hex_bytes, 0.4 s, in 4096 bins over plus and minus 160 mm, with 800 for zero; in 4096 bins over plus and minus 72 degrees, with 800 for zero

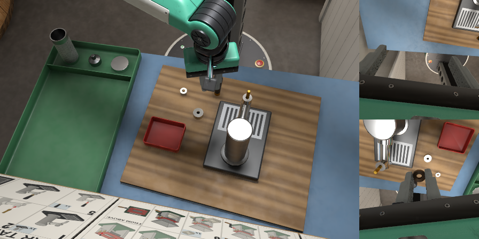R 29 707 440, 0 100 -1, -99 0 -11, 20. L 389 566 422, 0 100 0, -95 0 30, 110. Camera 1785, -6 89 44, 100 6 0

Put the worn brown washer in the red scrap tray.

7F3C528D2800800800DF4800800800800800800000
